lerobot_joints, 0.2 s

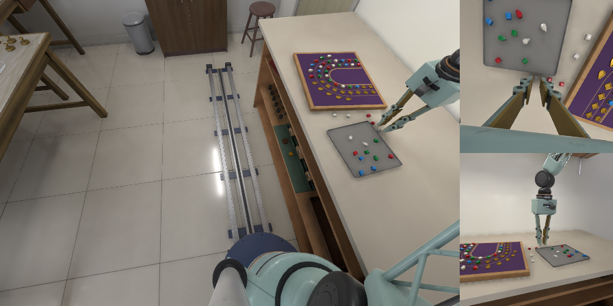R joints 7 35 112 0 33 38, 729 -83 45, 1 0 -100, 70 71 0, 21. Torso joints 34. Base. Camera 36 242 625, 41 23 -88, 50 -87 0
{"j1.pos": 6.8, "j2.pos": 34.6, "j3.pos": 112.1, "j4.pos": -0.1, "j5.pos": 33.0, "j6.pos": 37.7, "grip.pos": 12, "t1.pos": 34.3, "forward.pos": 0.0, "left.pos": 0.0, "turn_left.pos": 0.0}

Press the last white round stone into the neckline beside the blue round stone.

{"j1.pos": 6.7, "j2.pos": 34.6, "j3.pos": 112.0, "j4.pos": -0.3, "j5.pos": 33.1, "j6.pos": 37.9, "grip.pos": 12, "t1.pos": 34.4, "forward.pos": -0.1, "left.pos": -0.1, "turn_left.pos": 0.0}
